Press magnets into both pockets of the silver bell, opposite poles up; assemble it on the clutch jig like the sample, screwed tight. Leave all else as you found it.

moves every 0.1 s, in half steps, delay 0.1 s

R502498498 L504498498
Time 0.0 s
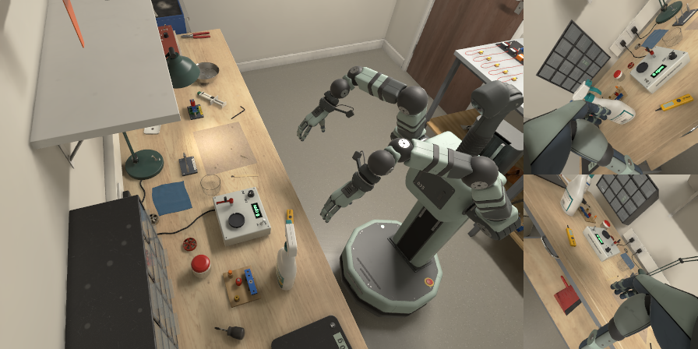C551 R558733488500600499412500453081t513490603i518589604m503590605r489590602e628671465 L565716393500600500589500546080t513510603i518411604m503411605r489410602e658678398

R502492498 L504494498
R504480500e498482500 L502480500e496484500
R504464500e496464500 L504464500e496464500
R504452500e498456500 L504452498e498458500
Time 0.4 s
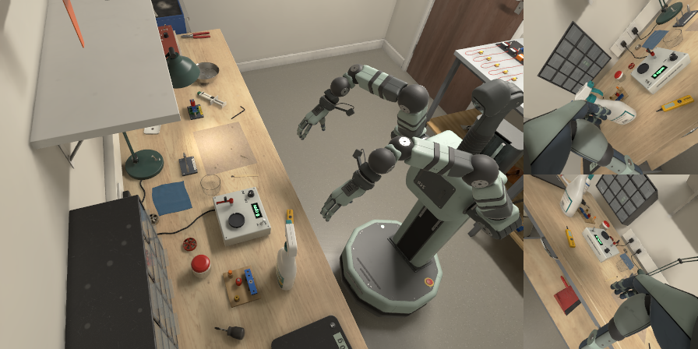C551 R558730488500600499412500453081t513490603i518589604m503590605r489590602e628670466 L565713393500600500589500546080t513510603i518411604m503411605r489410602e658676398

R504446498e502458502 L504446498e496462503
R502448498e502458502 L504450500e496464503
R502456498e498460500 L502458498e496462502
R502464498e494462497 L502466498e496462498
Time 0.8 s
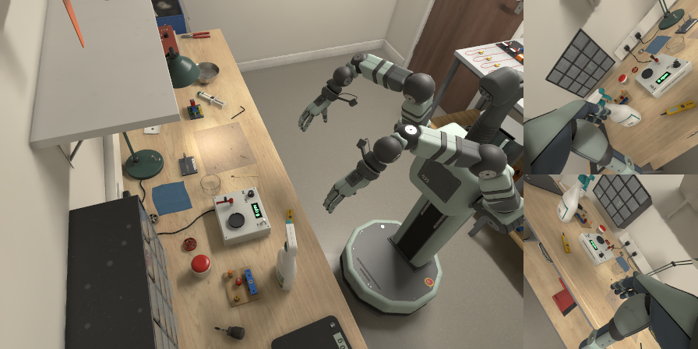C551 R558719488500600499412500453081t513490603i518589604m503590605r489590602e629660466 L566702393500600500589500546080t513510603i518411604m503411605r489410602e658667399

R502478498e493468495 L504478498e499464494
hold
R504498500
hold
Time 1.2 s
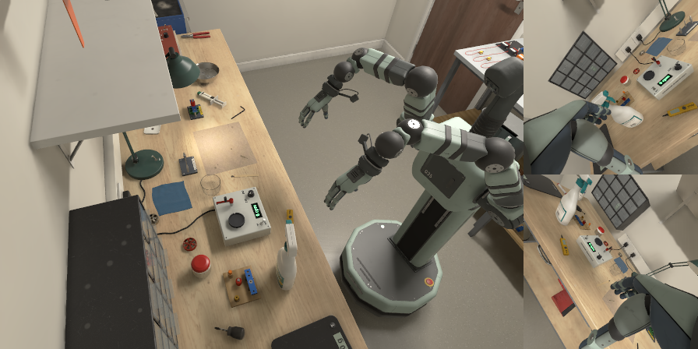C551 R558715488500600499412500453081t513490603i518589604m503590605r489590602e628653465 L566698392500600500589500546080t513510603i518411604m503411605r489410602e658659398

hold
hold
hold
Li499500500m500510501r500506501
Li497500500m500537490r500528499
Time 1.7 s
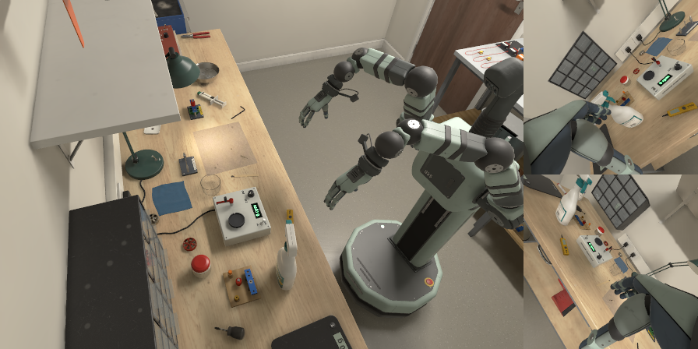C551 R558715488500600499412500453081t513490603i518589604m503590605r489590602e628653466 L565698393500600500589500546080t513510603i518411604m503411605r489410602e658660398

Li496500500m501550470r501552479
Li496500500m502538462r502548457
Lm502518470r500528459
Lr501506473
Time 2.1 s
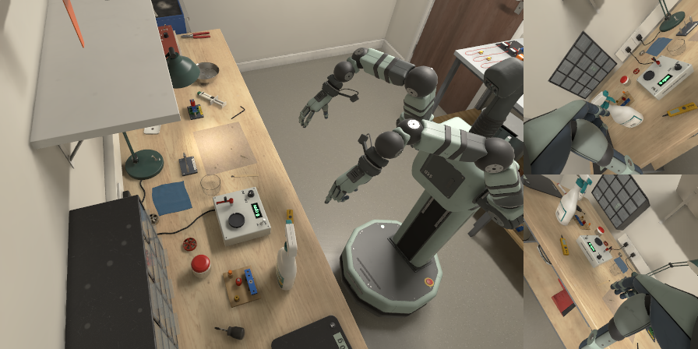C551 R558715488500600499412500453081t513490603i518589604m503590605r489590602e628653466 L565698393500600500589500546062t513510603i513411604m505461574r490465573e658660398

Lm500502494r501499491
Lm500500495r501500496
Lr500500498
Ri498500500m500490501r500495501 Lm500500498
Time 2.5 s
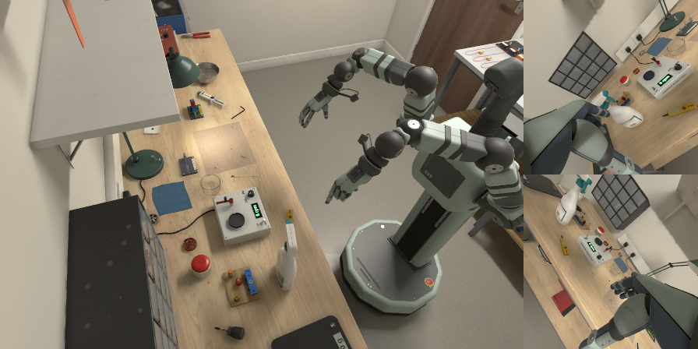C551 R558715488500600499412500453081t513490603i518589604m503590605r489590602e628653466 L565698393500600500589500546060t513511603i513412604m505463563r492466557e658660398

Ri497500500m500463490r500472498
Ri496500500m501450470r501448478
Ri497500500m502462462r502453460
Rm502482470r501473458
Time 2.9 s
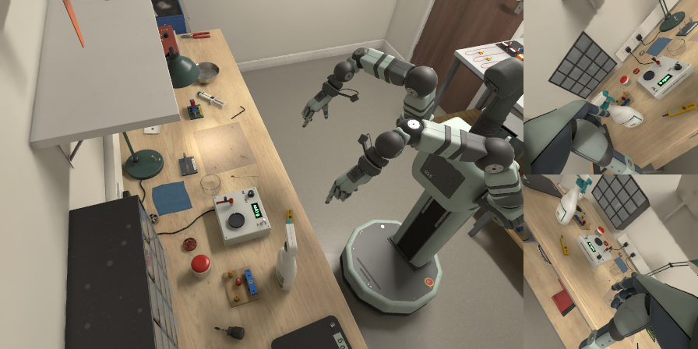C551 R558715488500600499412500453065t513490603i514589604m504546588r491549592e628653466 L565698393500600500589500546060t513511603i513412604m505463562r491466556e658660398

Ri499500500r501492476
Rm500498494
Rm500500495r500500495
B501499498
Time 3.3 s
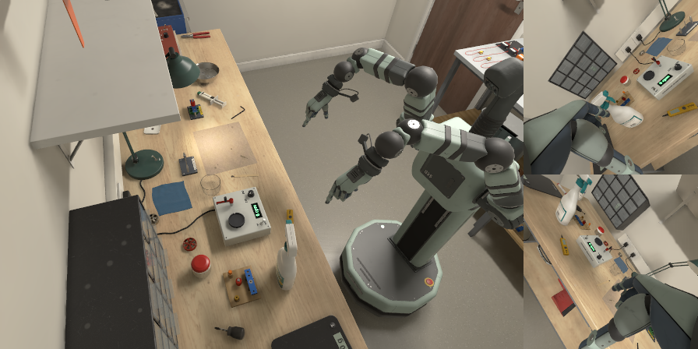C551 R558715488500600499412500453061t513489603i513589604m505536565r492533559e628653466 L565698393500600500589500546060t513511603i513412604m505463562r491466556e658660398

Rm500500498 B506496493
L502498500 B512490485
B519484476
R494504503 B526478467
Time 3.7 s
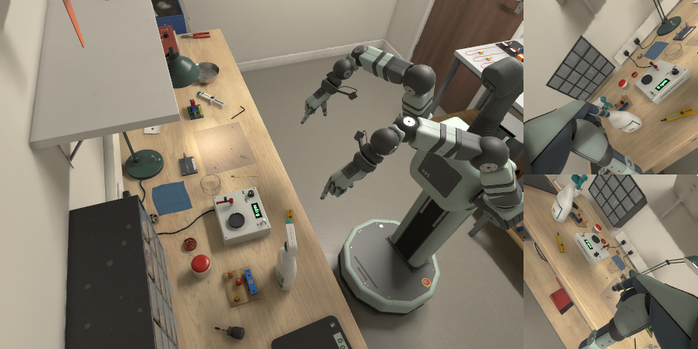C551 R556714493500600500410500456061t513489603i513589604m505537562r491534555e625653468 L560698397499600500590501543060t513511603i513412604m505463562r491466556e654660400

B532473460
B537469453
B541465447
B544461442
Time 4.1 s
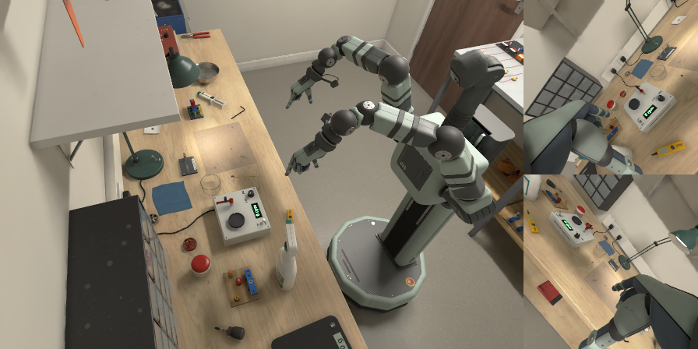C551 R543715515500600500405500468061t513489603i513589604m505537562r491534555e610653480 L535698420500600500595500531060t513511603i513412604m505463562r491466556e631660409

B547458439
B550456435
B551455433
B551454433
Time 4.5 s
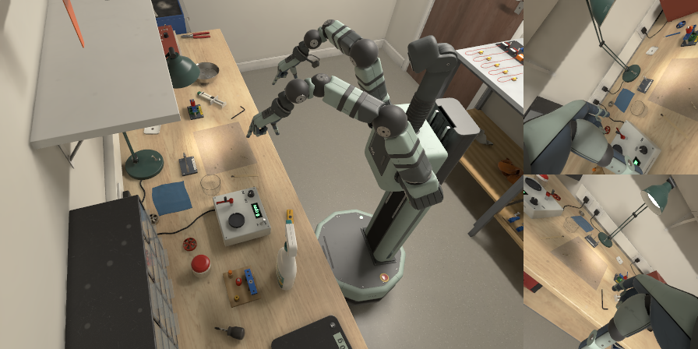C551 R531715551500600500401500487061t513489603i513589604m505537562r491534555e591653502 L505698458500600500599500512060t513511603i513412604m505463562r491466556e598660429

B551454433
B550456434
B548458437
B546460441
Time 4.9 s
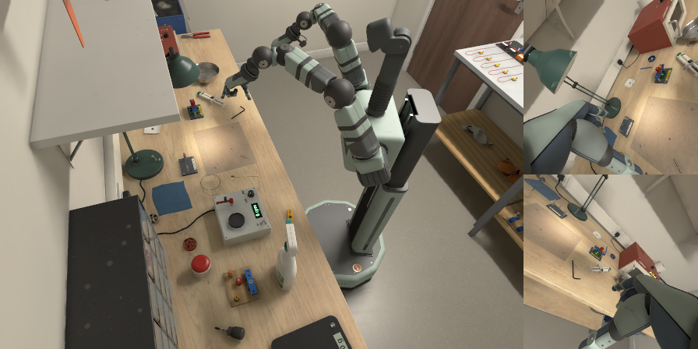C551 R526715590500600499400500508061t513489603i513589604m505537562r491534555e575653530 L481698506500600500600500492060t513511603i513412604m505463562r491466556e567660457

B542463445
B538467451
B533472458
B527477465
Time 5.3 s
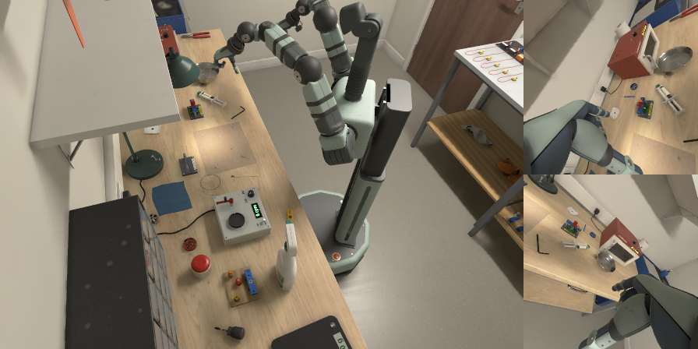C551 R528715622500600499403500523061t513489603i513589604m505537562r491534555e566653556 L470698546500600500597500476060t513511603i513412604m505463562r491466556e546660485

B521482472
B515488481
B508494490
hold
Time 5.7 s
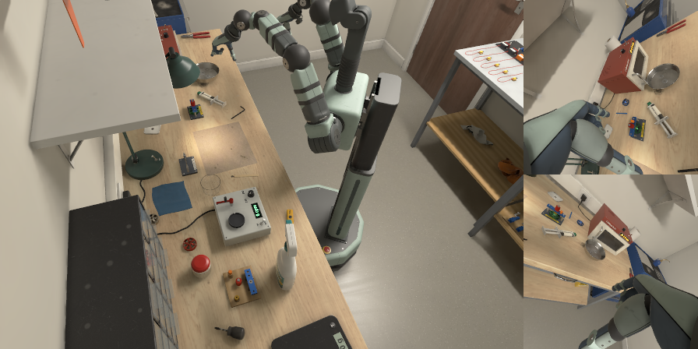C551 R531715636500600499405500531061t513489603i513589604m505537562r491534555e564653569 L467698565500600500595500469060t513511603i513412604m505463562r491466556e537659500

hold
hold
hold
hold
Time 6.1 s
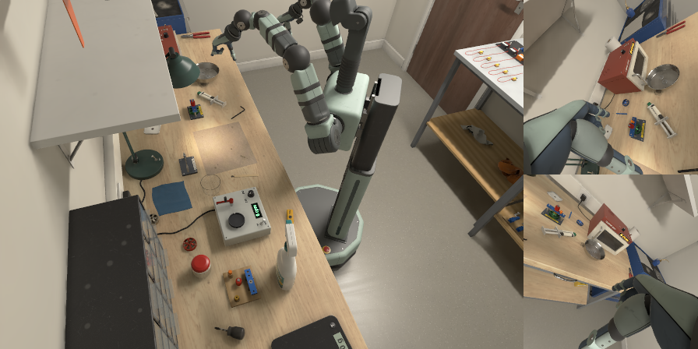C551 R531714635499600500405500531061t513489603i513589604m505537562r491534555e563653570 L468698564500600500595501468060t513511603i513412604m505463562r491466556e536659501

hold
hold
hold
L506518454500494500500t500499500i500502500
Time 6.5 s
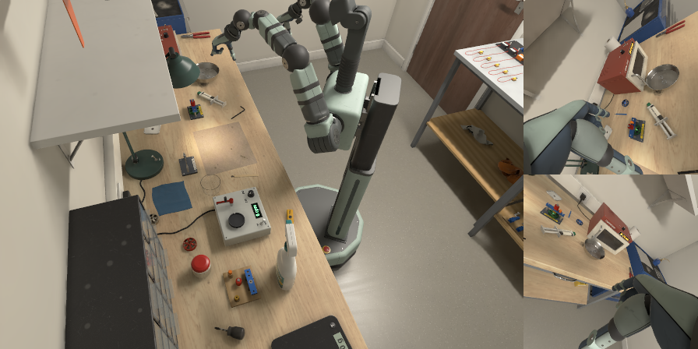C551 R531715636500600499405500531061t513489603i513589604m505537562r491534555e563653570 L467698565500600500595500468060t513511603i513412604m505463562r491466556e536660502

L506538416500488500500t500495501i500505501
R500498496 L508542400500486500500t500492501i500506501
L508542400500486500500t500492501i500503500
L510544404500488500500t500494500i500500499
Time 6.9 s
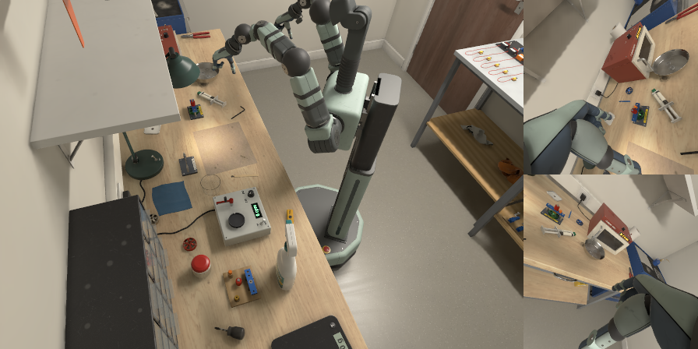C551 R531715636500600500405500531061t513489603i513589604m505537562r491534555e563653570 L468706548500600500597500477050t513505604i513421607m505463562r491466556e535654488

L509544406500486500500t500495500i500497498
L510544404500486500500i500497498
L508542404500486498500i500496498
L508542402500486498500i500495498
